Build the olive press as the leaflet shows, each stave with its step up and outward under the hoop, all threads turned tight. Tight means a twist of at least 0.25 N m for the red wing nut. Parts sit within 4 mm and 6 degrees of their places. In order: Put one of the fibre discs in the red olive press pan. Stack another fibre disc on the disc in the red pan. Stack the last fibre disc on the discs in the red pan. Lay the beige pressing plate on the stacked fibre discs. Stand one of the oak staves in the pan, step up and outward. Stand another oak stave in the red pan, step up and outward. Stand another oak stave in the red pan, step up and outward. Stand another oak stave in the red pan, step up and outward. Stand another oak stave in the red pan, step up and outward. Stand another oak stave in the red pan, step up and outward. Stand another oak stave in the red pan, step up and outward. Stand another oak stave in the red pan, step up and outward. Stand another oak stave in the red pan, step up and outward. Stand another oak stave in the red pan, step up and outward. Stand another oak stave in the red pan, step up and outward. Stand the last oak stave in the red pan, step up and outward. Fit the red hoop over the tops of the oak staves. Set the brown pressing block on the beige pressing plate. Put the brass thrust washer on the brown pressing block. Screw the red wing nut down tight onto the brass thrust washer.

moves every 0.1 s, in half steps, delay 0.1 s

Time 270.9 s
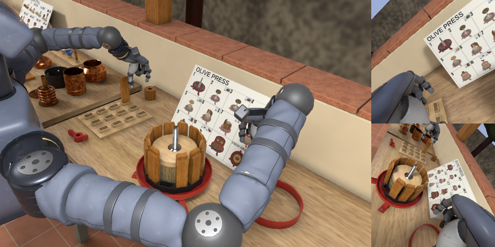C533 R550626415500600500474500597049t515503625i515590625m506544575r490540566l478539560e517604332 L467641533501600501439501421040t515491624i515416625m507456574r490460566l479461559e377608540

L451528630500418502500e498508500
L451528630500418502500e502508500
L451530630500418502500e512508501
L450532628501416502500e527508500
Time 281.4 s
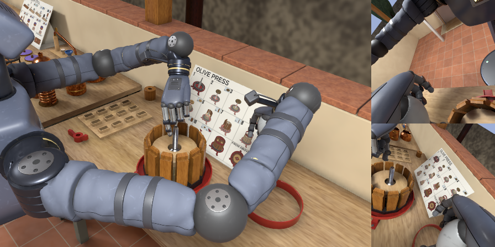C533 R555629425482598499496500600041t515508625i515585625m506544574r490540566l479539560e521604342 L501629443512599496522501598041t515492624i515415626m506457574r490460566l478461559e444613506

hold
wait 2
B501500500
B507500496
B519500490
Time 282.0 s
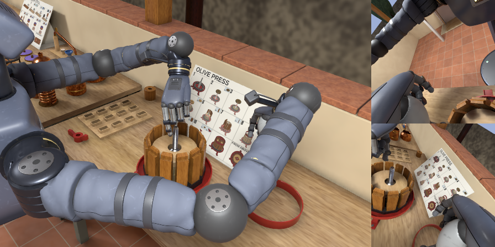C533 R555629425483598499496500600041t515508625i515585625m506544574r490540566l479539560e521604343 L501629443512599496522501598041t515492624i515415626m506457574r490460566l478461559e444613506

B533499483
B545499478
R508506502 B554499474
L504502501 B560499472
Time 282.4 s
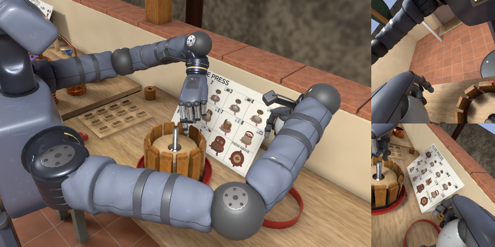C533 R566629425483599500501500600041t515508625i515585625m506544574r490540566l479539560e528604344 L513629445512599496526501596041t515492624i515415626m506457574r490460566l478461559e459613511

B561498469
B559498470
B554499474
R499498498 B545499479
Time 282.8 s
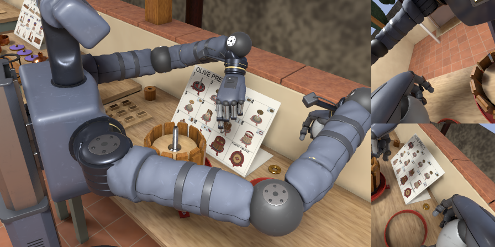C533 R592629423482598502510500599041t515508625i515585625m506544574r490540566l479539560e544604346 L542629449511599494536501593041t515492624i515415626m506457574r490460566l478461559e490613518

B534499483
B521500489
R492494498
hold
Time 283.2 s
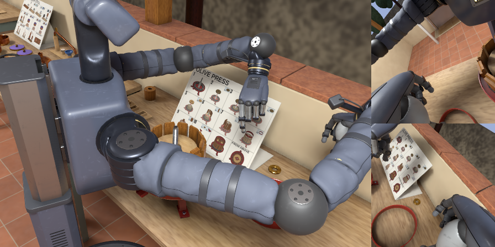C533 R605629422482598503515500599041t515508625i515585625m506544574r490540566l479539560e554604347 L555629450510599494540502592041t515492624i515415626m506457574r490460566l478461559e509613522

hold
hold
hold
hold
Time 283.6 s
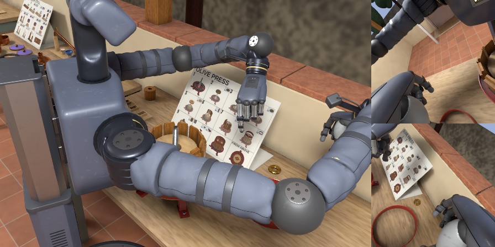C533 R603629422483598503514500599041t515508625i515585625m506544574r490540566l479539560e554604347 L553629449511599494540501592041t515492624i515415626m506457574r490460566l478461559e509613522

hold
hold
R501514502500502500500 L500516500
R505538505500504502500 L504538501
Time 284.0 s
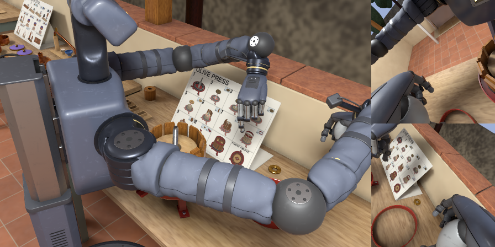C533 R603629422483598503515500599041t515508625i515585625m506544574r490540566l479539560e554604347 L553629449511599494540501592041t515492624i515415626m506457574r490460566l478461559e509613522

R510572511501508506500 L507572504499498498500
R515600516502512509500 L507598504497498493500
R516624520504514511500e504546507 L507624504498498491500e479570520
R518636521503514513500e505550513 L509636504498498491500e476572515
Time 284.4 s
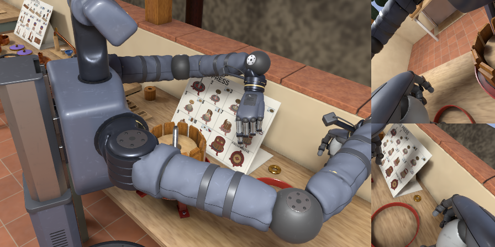C533 R606646424478597505521500598041t515508625i515585625m506544574r490540566l479539560e555610347 L555646450514599493539501592041t515492624i515415626m506457574r490460566l478461559e507622524

R518640521503516513500e507556522 L509640504496498491500e473574512
R518640521503516513500e505562530 L509638504496498491500
R514632518504514509500e503558530 L507630506498498491500
R511616515503512505500e501552529 L505616503499498494500
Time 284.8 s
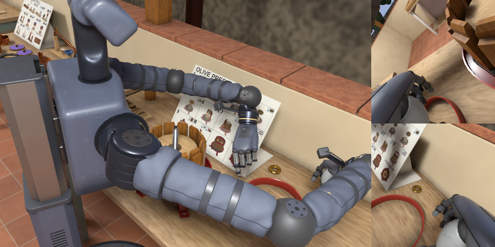C533 R609676429469594510532501595041t515508625i515585625m506544574r490540566l479539560e556622352 L558676451520598491537501593041t515492624i515415626m506457574r490460566l478461559e502637526

R506582508e499538520 L503584503
R501550502e499524512 L500550500
R500522500500502500500e499510504 L498522500
hold
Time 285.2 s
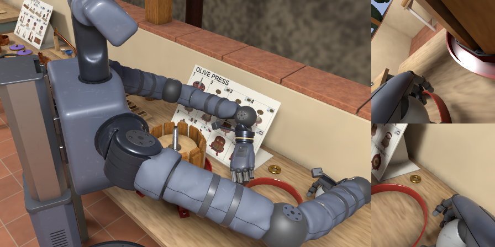C533 R610692431468594512536500593041t515508625i515585625m506544574r490540566l479539560e556631357 L558692451522597491536500593041t515492624i515415626m506457574r490460566l478461559e498646525

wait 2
R500500500
hold
R500506500 L502504500
R498518501 L504516499
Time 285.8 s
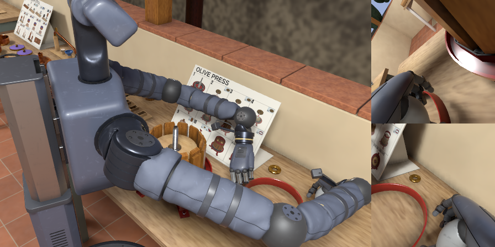C533 R610692431468594512536500593041t515508625i515585625m506544574r490540566l479539560e556631357 L558692451522597491536500593041t515492624i515415626m506457574r490460566l478461559e498647525

R495534503 L505530497
R495546503 L505544497
R489542504 L511540496
R480524508 L520524492
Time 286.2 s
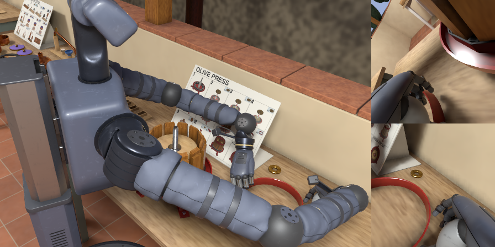C533 R609700431468594512536500593041t515508625i515585625m506544574r490540566l479539560e556634359 L559700451522597491536500593041t515492624i515415626m506457574r490460566l478461559e498649523

R473506510 L525506489
R473498508 L523498489
R475500509 L522496493i498500500
Rt504503500i503494501 Lt495496500i497504500l501500500
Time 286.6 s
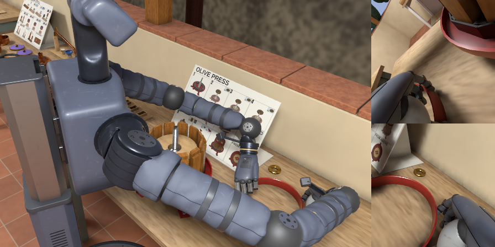C533 R606701432469594512538500593044t510508624i512590625m506544574r490540566l479539560e555635356 L563701449521597491537500593043t521493624i519412626m506457574r490460566l478461559e500650518

R484496509501496502500t506507500i503487501m500500497r500500498l500500498 L513490499t494492500i497510500m500500497r500500498l501500498
R484484509t507508500i504485501r500500497l501500497 L511480498t494491500i497512500r500500497
R480462508m500500497 L506458499499496496500t493492500m500500497l501500497
R471438510m500500497r500500497l501501497e501464478 L498430500m500500497r500500497
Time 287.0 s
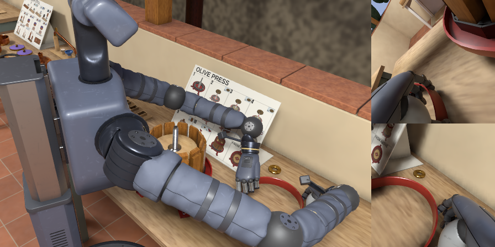C533 R606699432469594513538500592043t508509624i512590625m506544572r490540564l479539558e555635355 L563700449521597491537500593042t523491625i519411626m506457572r490460564l479461557e501649517

R454416512m500500497r500500497 L483408502m500500497r500500497l501500498
R435400514 L462392504m500500497l500500498
R419396514m500500497r500500497l500500498 L447388508m500500497r500500497l500500498e487458555
R410394514 L439388508e485454554
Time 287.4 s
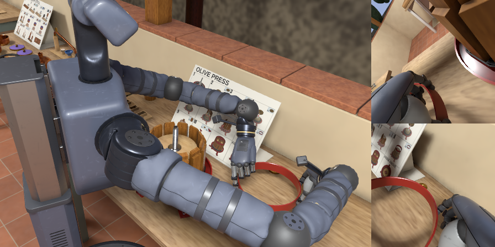C533 R600683433470594513538499593043t507509624i512590625m506544569r490540561l479540555e554626347 L558684449521597492537500593042t524491625i520411626m506457569r490460561l479461555e500644525

R408396516 L437388508m500500497r500499497l500499498
R408396516m500500497r500501498l500501498 L437388508
R410394516 L437388508m500500497r500499498l500499498
R410394514e491460484 L439388508
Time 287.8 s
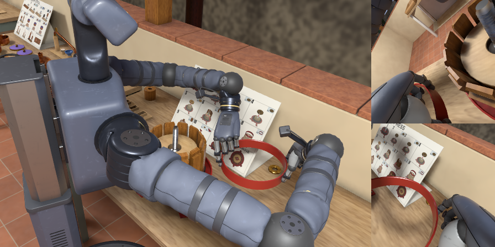C533 R583659435470594513538499592043t507509623i512590625m506544565r490540558l479540553e550617338 L540659451521597492537500593042t524490625i520411626m506457565r490459558l479460553e496635535

R412392515m500501498r500501498l500501499e493458488 L439390508m500499498r499499499l500499499e499470514
R412394515e496460493 L439390508e494440525
R417402514e498468500 L443398507
R425416511r499502499l500501499e498468500 L451412507m500499500r500499499
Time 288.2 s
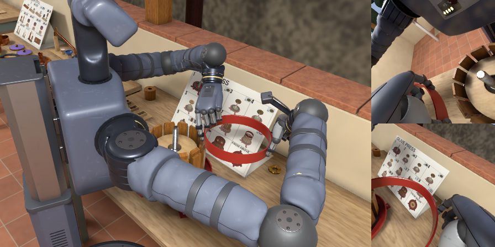C533 R568636437470594513538499593044t507509623i512590625m506545563r490541556l478541551e548608335 L525636453522597492537500593042t524490625i520411626m506456563r490458557l478459551e495625541

R438438510 L464434504
R455458508 L481456504
R468476507 L496476501
L504488501
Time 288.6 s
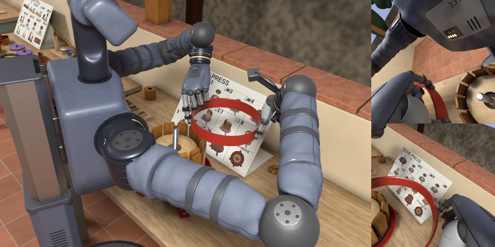C533 R559624438469594513538500593044t507509623i512590625m506545563r490543556l478542551e547603335 L517625454521597492537500593042t524490625i520411626m506455563r490458556l478459551e494616543

hold
hold
hold
L511498498 B498500504
B491500517
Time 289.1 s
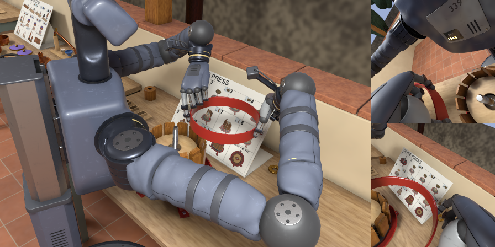C533 R559624439469594513538500593044t507509623i512590625m506545563r490543556l478542551e547603335 L516624454521597492537500593042t524490625i520411626m506455563r490458556l478459551e494615543

B481499535
R478496505 L504496501499496496500 B473499552
B467498564
R478498505 B464498569
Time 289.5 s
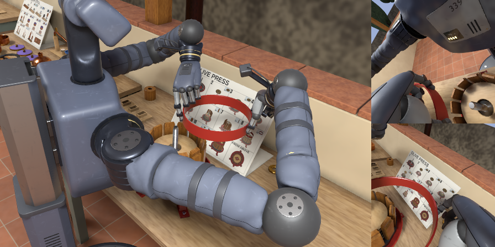C533 R552624445468594510530500595044t507509623i512590625m506545563r490543556l478542551e549603341 L508624457522597494529500596042t524490625i520411626m506455563r490458556l478459551e478615544

R485500505500494502500 B463497569
R485500501 B467498563
B473498551
B481499535
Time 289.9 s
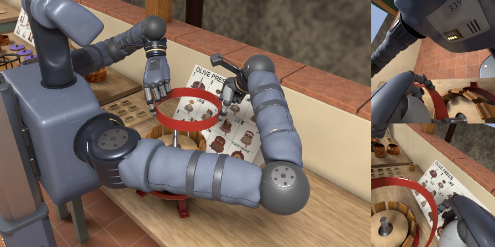C533 R532624459467594503510500599044t507509623i512590625m506545563r490543556l478542551e550603357 L487624462523597498510500600042t525490625i520411626m506455563r490458556l478459551e441615542

R490502498 B491499517
hold
hold
L514498503
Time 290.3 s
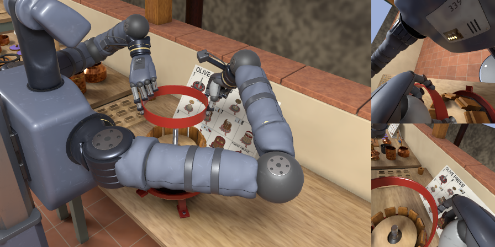C533 R525624463467594501503500600044t507509623i512590625m506545563r490543556l478542551e550603362 L480624463523597500503500600042t525490625i520411626m506455563r490458556l478459551e428615539

hold
hold
hold
hold
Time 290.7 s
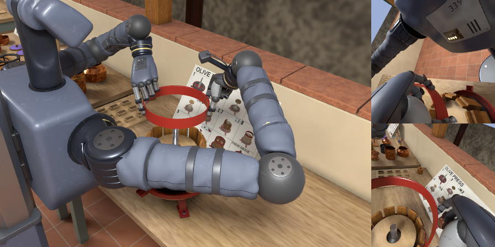C533 R526624463466594501504500600044t507509623i512590625m506545563r490543556l478542551e550603362 L480624463523597499503500600042t525490625i520411626m506455563r490458556l478459551e429615539

R486512499 L512508503 B500500500
R484524498 L510522502
R484546498 L510544502
R484564498 L511562505
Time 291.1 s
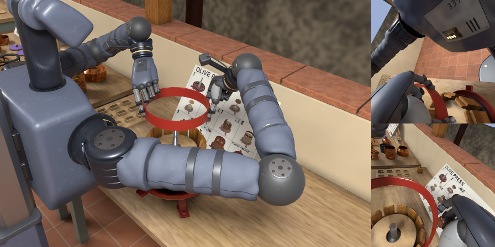C533 R526626463466594501504500600044t507509623i512590625m506545563r490543556l478542551e550604361 L481626463523597499503500600042t525490625i520411626m506455563r490458556l478459551e429616539

R484574498 L511572505
R484572498 L512568503
R484556498 L510552502
R484534498 L510532502
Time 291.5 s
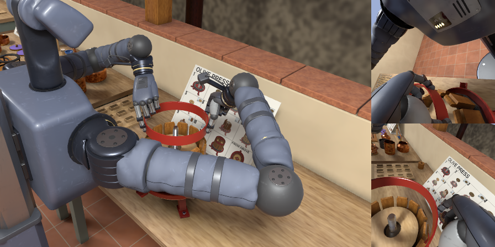C533 R526640463466594501504500600044t507509623i512590625m506545563r490543556l478542551e550609359 L481640463523597499503500600042t525490625i520411626m506455563r490458556l478459551e425626540

R484516498 L510512502
L509502504
hold
hold
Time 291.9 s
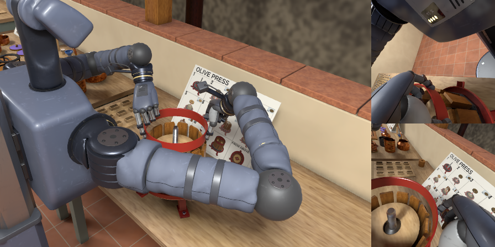C533 R526645463466594501504500600044t507509623i512590625m506545563r490543556l478542551e550610359 L481645463523597499503500600042t525490625i520411626m506455563r490458556l478459551e424628540

R484508498 L510504502
R484516498 L510512502
R484520498 L509516504
R484522498 L509518504
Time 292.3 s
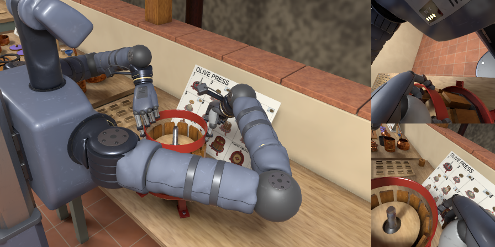C533 R526647463466594501504500600044t507509623i512590625m506545563r490543556l478542551e550611359 L481647463523597499503500600042t525490625i520411626m506455563r490458556l478459551e424629540

R484524498 L509522504
R484526498e500502498 L510522502
R484524496 L510520502
R484520496 L512516503
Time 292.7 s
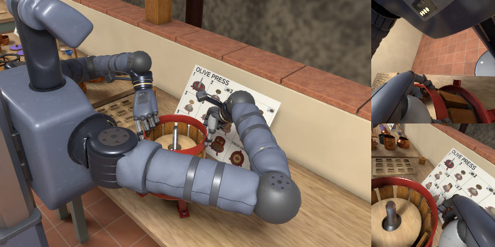C533 R526652463466594501504500600044t507509623i512590625m506545563r490543556l478542551e549612359 L481652463523597499503500600042t525491625i520411626m506455563r490458556l478459551e422632539

L510512502
L512506503
R482504498
hold
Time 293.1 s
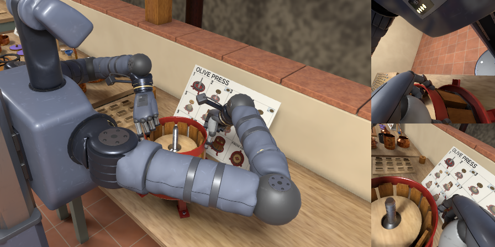C533 R526654463467594502504500600044t507509623i512590625m506545563r490543556l478542551e549612358 L481654463523597499503500600042t524491625i520411626m506455563r490458556l478459551e421634539

hold
hold
hold
hold
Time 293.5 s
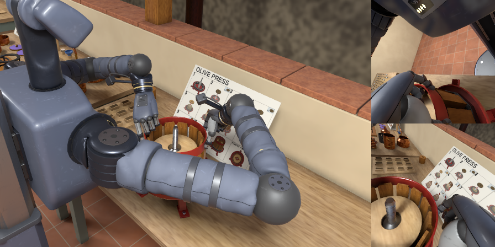C533 R526654463467594501504500600044t507509623i512590625m506545563r490543556l478542551e549612358 L481654463523597499503500600042t524491625i520411626m506455563r490458556l478459551e421634539

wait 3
R497502497t508506501i504487501m500500501r500500501l501499501 L499500504t493495500i498510500m500500501
R509502498t508502501i504492501m500499505r500499504 L487500503t493502501i498502501m500501505r500502502l500500502
R519500498t507496501i503499501m500499509r500498507l501497505 L475498502t494510500i498494500m500502508r500502507l501503505
R525496498t504494500i502504500m500501508r500498508l501498508 L471494501t495513499i498488499m500500506r500502509l500502505
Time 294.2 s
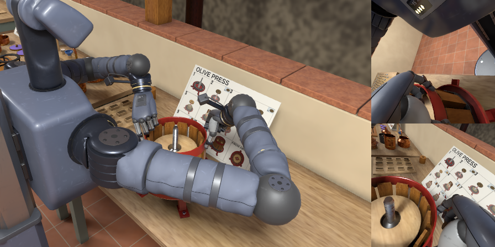C533 R527654463466594501503500600041t511510624i513587625m506545564r490542557l478541551e549613358 L479654463524597499503500600040t520490625i518415626m506455564r490458557l478459552e420634540

R519484498t501494500m500500506 L479484501i497490499m500500506l500501503e488486507
R508474500m500499504r500499503 L491474502m500500504r500499503l500500502e496478509
R504472499m500499502r500500502 L494464509500496500500t499502500r500500502
R507476497500502498500 L490462524500488502500r500500501l501500502
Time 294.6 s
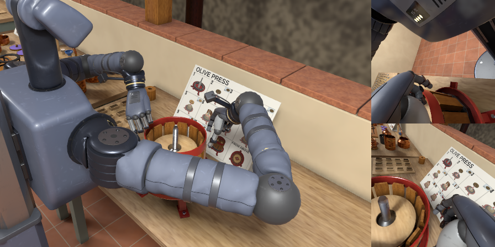C533 R531651462466594501502500600048t515504624i515590625m506544573r490540565l479539559e549612358 L475651464524597500502500600058t516503624i515402626m506456573r490460565l478461557e417631541

R516474493501502496500 L480466559500474502500m500500501
R523474491499502496500 L471474592499460504500l500500502
R529474490499504494500 L467486616499450506500
R531478489500504492500 L470498629499444506500l500500501
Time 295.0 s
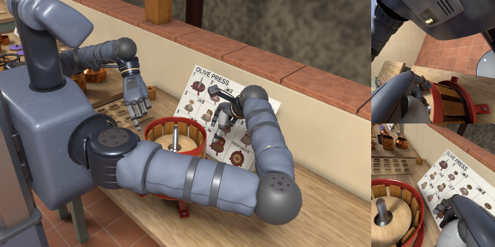C533 R534646461467595501503500600049t515503624i515591625m506544574r490540566l479539559e549611357 L472644475523597504484500599059t515504624i515402626m506456574r490460566l479461559e405627545

R536480488500504492500 L477510634499438506500
R536480486498506491500 L483520636499436506500
R536480488498506489500 L489526635497436505500
R533482489498504489500 L493530636497436505500e428488483
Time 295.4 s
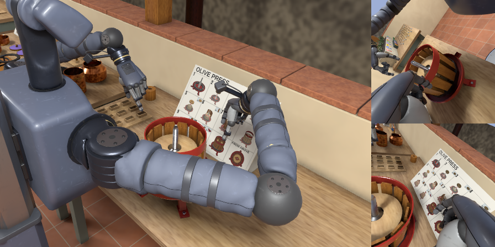C533 R541641458473596502507500600049t515503624i515591625m506544574r490540566l479539559e548609355 L466645504515598510443500582059t515504624i515402626m506456574r490460566l479461559e378625545

R533482489498504489500 L498534635497434505500e446488485
R533482489498504489500 L504538634495434505500e463494489
R533482489498504489500 L508542633495434503500
R533482489498504489500 L512544632496434501500
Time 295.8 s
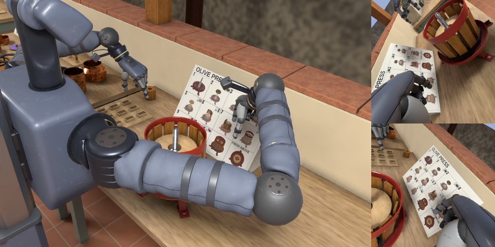C533 R548638456480598502510500600049t515503624i515591625m506544574r490540566l479539559e548608354 L465651530507599512414500551059t515504624i515402626m506456574r490460566l479461559e365623542

R531482491500504490500 L514544633494432501500
R531482491500504490500 L517544631494432501500
R533482491498504489500 L517544631496434499500
R533482491498504491500e499488498 L517546631496434499500
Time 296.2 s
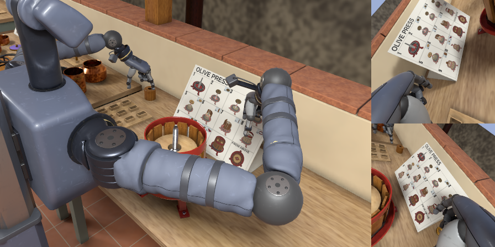C533 R556633454489599502513500599049t515503624i515591625m506544574r490540566l479539559e547607353 L467662562500600507400500498059t515504624i515402626m506456574r490460566l479461559e367625542

R533482491498504491500 L517546631496434499500
R533482491498504491500 L515546631497434497500
R533484491498504491500 L513546630497434495500
R533484491499504494500 L512548626499436496500e574514507
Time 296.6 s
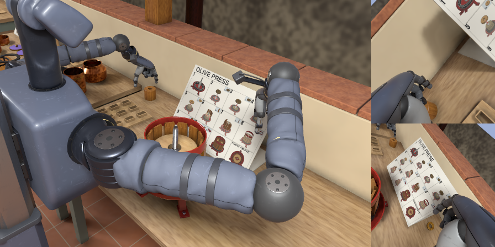C533 R564630452495600500516500599049t515503624i515591625m506544574r490540566l479539559e547605353 L469671590498600502413499451059t515504624i515402626m506456574r490460566l479461559e377629544

R527486492499504496500 L508550607500446498500e575510505
R520490494499502496500 L506550581500458498500
R511492496 L506544546502476499500
R504496499 L506534518
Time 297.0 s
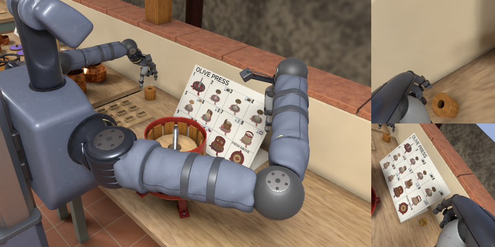C533 R570627450499600500519500598049t515503624i515591625m506544574r490540566l479539559e548604354 L470682613500600499439499421059t515504624i515402626m506456574r490460566l479461560e392632545

R500498500500502500500 L506520501502498500500
hold
hold
hold
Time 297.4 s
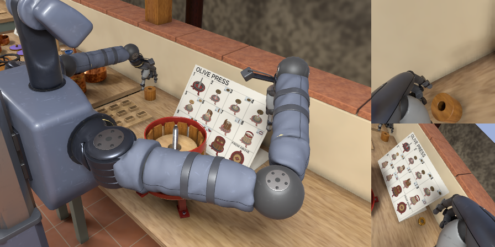C533 R570626450500600500520500598049t515503624i515591625m506544574r490540566l479539559e548604354 L470687616500600500443500418059t515504624i515402626m506456574r490460566l479461560e395634544

L502500499
hold
L502500499
hold
hold
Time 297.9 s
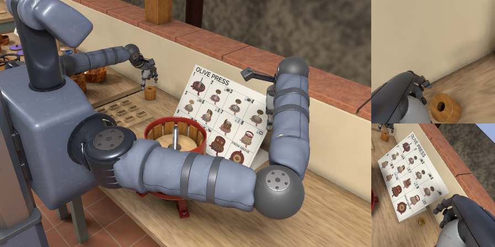C533 R570626450500600500519500598049t515503624i515591625m506544574r490540566l479539559e548604354 L471687616500600500443500418059t515504624i515402626m506456574r490460566l479461560e395634544

hold
L500514500t500491500i500507500
L502528500t500487500i500511500
L502536500t500488500i500510500
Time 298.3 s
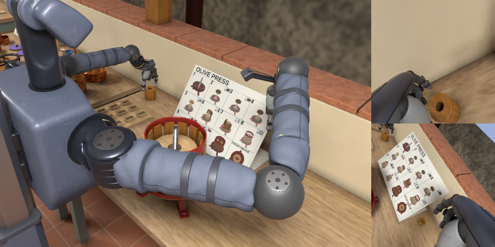C533 R570626450500600500519500598049t515503624i515591625m506544574r490540566l479539559e548604354 L471689615500600500443500418052t515499624i515407626m506456574r490460566l479461560e395634544

L500532500t500488500i500510500
L498520500t500496500i500510500
Lt500496500i500503500
Lt500501500
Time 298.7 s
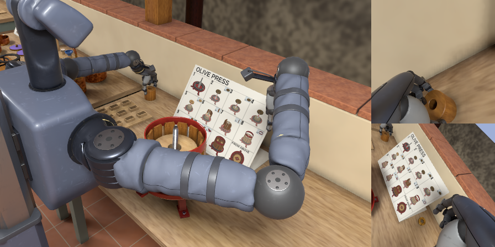C533 R570626450500600500519500598049t515503624i515591625m506544574r490540566l479539559e548604354 L471694615500600500443500418035t515488624i515419626m506456574r490460566l479461560e397637543

L500498500t500494499i501505499m500500499r500500499l500500499
L500484500t500488499i501513499m500500497r500500497l500500497
L500466498t501483498i502517498l501500497
L504444482500502500500m500500497r500500497
L508428459500504500500t501481497i501518497m500500497r500500497l501499498
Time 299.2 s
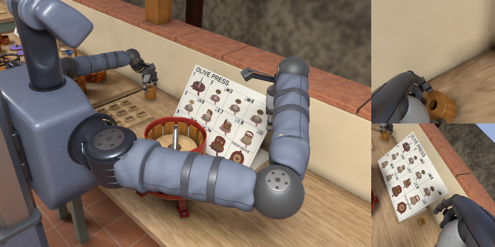C533 R570626450500600500520500598049t515503624i515591625m506544574r490540566l479539559e548604354 L471691615500600500443500418033t515486624i515420626m506456572r490460564l479461557e396636544

L515422426500508500500i501518497m500500497l501499498e452474505
L522426398500510500500m500500497r500500497l500500498e454472506
L525432383500512500500m500500497r500500497l500500498
L526434377498514500500
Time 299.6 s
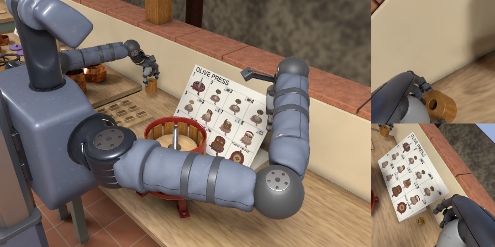C533 R570626450500600500519500598049t515503624i515591625m506544574r490540566l479539559e548604354 L474676601500600501439501421032t515486624i515420625m506456569r490460561l479460555e387631545

L527438373498514500500m500500497r500499497l500499498
L527440373498512501500
L527442373498512501500m500500497l500499498
L527442373498514500500
